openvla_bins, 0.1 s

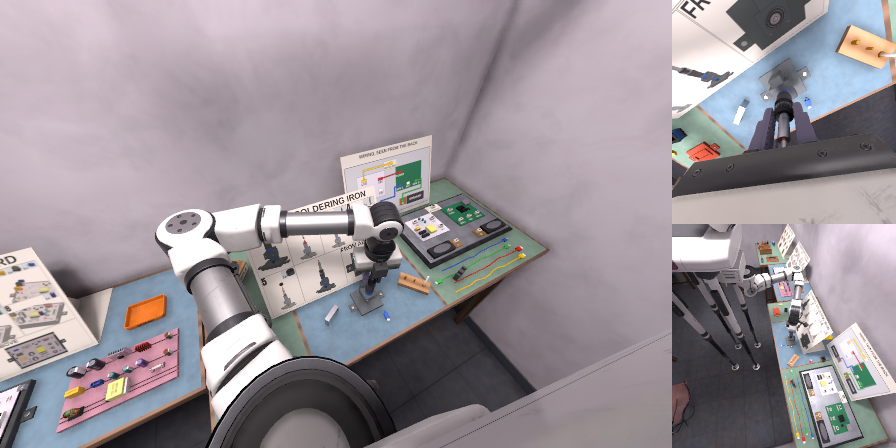R 99 151 621, 0 70 71, 99 -9 10, 26. Base. Camera 685, 0 -70 -71

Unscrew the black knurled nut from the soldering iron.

128 128 128 130 97 96 0 128 128 128
